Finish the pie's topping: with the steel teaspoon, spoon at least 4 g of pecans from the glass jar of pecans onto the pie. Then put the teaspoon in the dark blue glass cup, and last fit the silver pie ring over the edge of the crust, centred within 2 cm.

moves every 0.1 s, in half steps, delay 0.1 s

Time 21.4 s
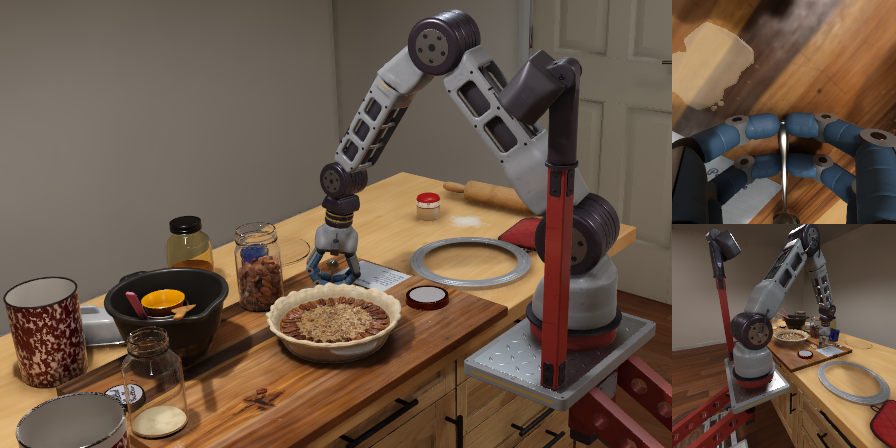C521 R489715707484599500401484502003t518490631i518509631m482509630r482490630e548578676

R498504498499500480500t500507495i500489492m500490495r500511494
R498502500499500480500
R498502500500500486500
hold
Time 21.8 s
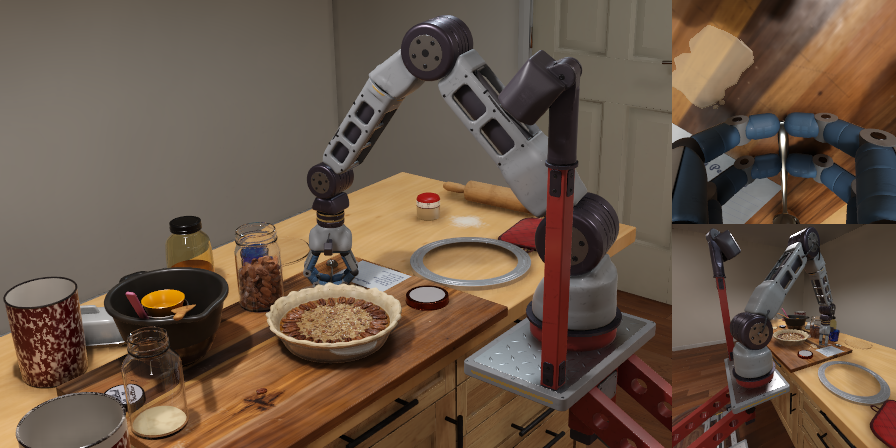C521 R489715707497600500400497502003t518490631i518508631m482509629r482490630e544581675

hold
Rt500505496i500491494m500493497r500508496
Rt500502499i500497498m500497499r500503499
Rt500499500i500501500m500500501r500500501
Rm500501500r500499500
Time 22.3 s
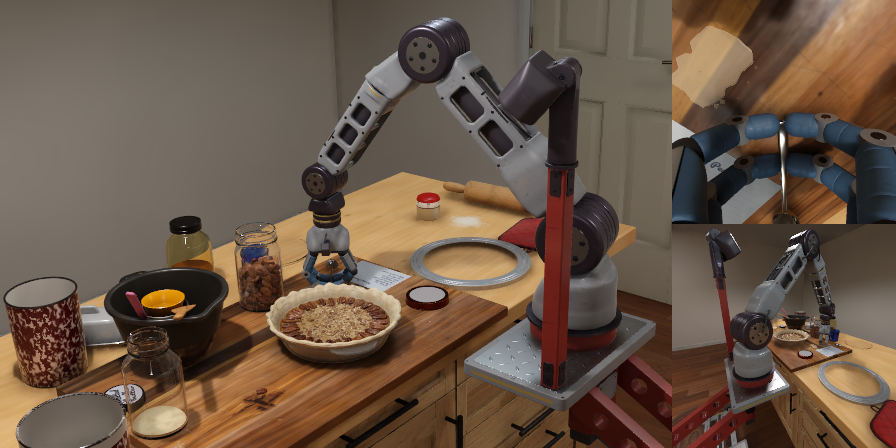C521 R489715707500600500400500502003t518489631i518508631m482509630r482490630e544582675

Rt500498500
Ri500502500m500502500r500498500
Rt500497500i500504500m500504500r500496500
Rt500497500i500504500m500505500r500495500
